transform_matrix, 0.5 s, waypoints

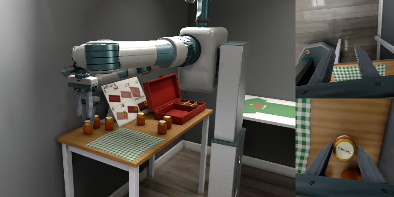R 743 55 80, 2 17 -98, 100 -9 0, 57. L 428 452 299, 0 0 -100, 100 -3 0, 46. Base. Camera -372 1383 700, 45 -86 -26, -89 -46 1
right matrix: 0.087 0.996 0.016 0.743 0.981 -0.089 0.173 0.055 0.174 0.001 -0.985 0.080; gripper: 0.057
left matrix: 0.032 0.999 0.001 0.428 0.999 -0.032 0.001 0.452 0.001 0.001 -1.000 0.299; gripper: 0.046
base: 0.000 0.000 0.000

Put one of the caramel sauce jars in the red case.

right matrix: 0.088 0.996 0.015 0.742 0.981 -0.089 0.173 0.055 0.173 -0.001 -0.985 0.082; gripper: 0.038
left matrix: 0.032 0.999 0.001 0.428 0.999 -0.032 0.001 0.452 0.002 0.001 -1.000 0.299
